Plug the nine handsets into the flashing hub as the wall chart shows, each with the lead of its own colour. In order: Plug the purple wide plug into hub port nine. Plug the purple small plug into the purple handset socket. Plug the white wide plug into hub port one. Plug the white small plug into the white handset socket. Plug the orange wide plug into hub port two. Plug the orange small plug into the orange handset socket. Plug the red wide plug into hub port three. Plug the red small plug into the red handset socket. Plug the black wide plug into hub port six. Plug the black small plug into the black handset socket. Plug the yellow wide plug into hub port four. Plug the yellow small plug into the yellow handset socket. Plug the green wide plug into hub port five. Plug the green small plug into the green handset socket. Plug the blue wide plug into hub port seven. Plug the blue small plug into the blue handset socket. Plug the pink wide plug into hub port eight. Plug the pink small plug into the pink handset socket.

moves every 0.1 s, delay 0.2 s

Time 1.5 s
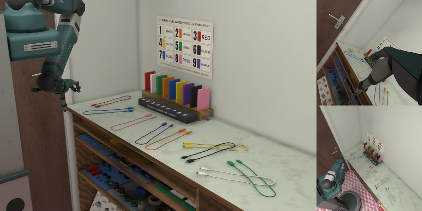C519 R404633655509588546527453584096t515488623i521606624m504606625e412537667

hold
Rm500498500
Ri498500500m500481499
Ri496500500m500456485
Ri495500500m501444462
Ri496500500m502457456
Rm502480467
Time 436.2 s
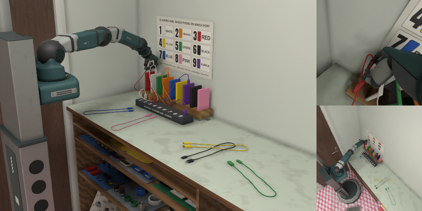C519 R486645839485595528579494562002t519534607i519558607m506545563e431577730

R501508499
hold
hold
hold
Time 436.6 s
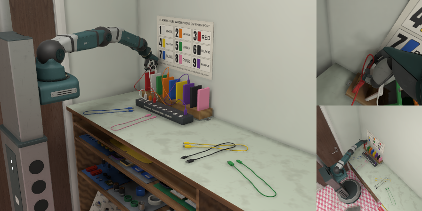C519 R486646839485595529579494562002t519534607i519558607m506545563e431577730

R500509499
R500509499500501501500
R500510499
hold
R500511500
R501510500
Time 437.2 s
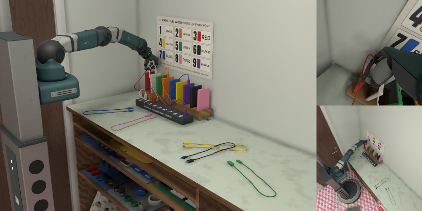C519 R486646839485594529579494561002t519534606i519558607m506545563e431577730

R500509499
hold
R500509500
hold
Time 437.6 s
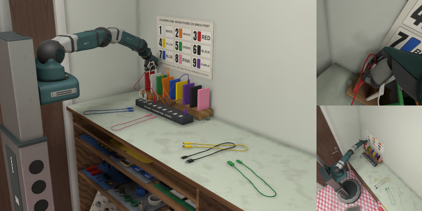C519 R487647839485594529579494561002t519534606i519558607m506545563e431577730

hold
hold
R500508500500502502500t499517491
R499507500501503503500
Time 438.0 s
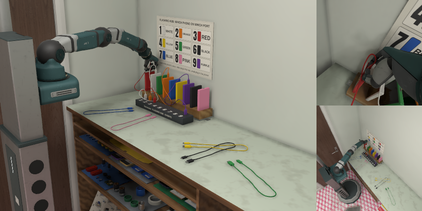C519 R486647839485594529579494561002t519534606i519558607m506545563e431578730

R499507501501502502500
hold
R499508502
R498508502
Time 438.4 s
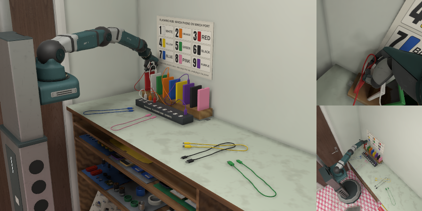C519 R486647839484593531581494559002t518534606i519558607m506545563e431577730

hold
R499509502
hold
R498510502
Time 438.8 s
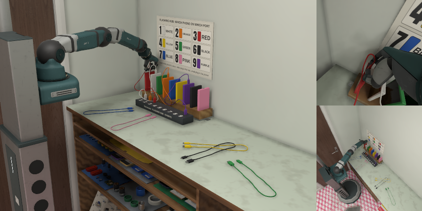C519 R486647840483593532581494559002t518534606i519558607m506545563e430578730

hold
hold
R499510501
hold
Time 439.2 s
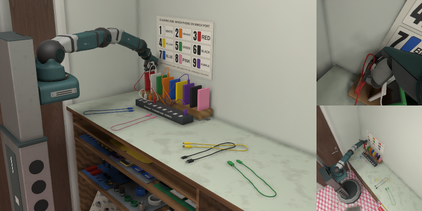C519 R486647840484593532581494559002t517535606i519558607m506545563e430578730

hold
R498509501
R498508502
hold
hold
